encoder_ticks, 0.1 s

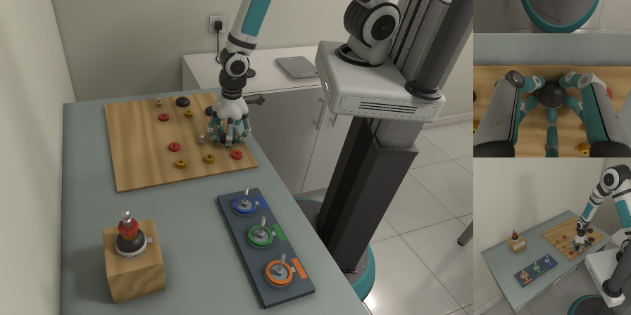R joints -17 34 129 0 16 -42, 425 116 24, 0 0 -100, 51 86 0, 50, tips 0 -33 146, 31 -10 147, 19 26 147, -20 28 146, -32 -11 146. Torso joints 777. Base. Camera 410 991 668, -2 -77 -64, -100 -5 8
1850,2438,3521,2050,2232,1571,50,0,-33,146,31,-10,147,19,26,147,-20,28,146,-32,-11,146,777,0,0,2048

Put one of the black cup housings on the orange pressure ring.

1850,2444,3519,2050,2228,1570,34,0,-33,146,29,-10,147,20,26,147,-20,29,146,-28,-9,146,777,0,0,2048
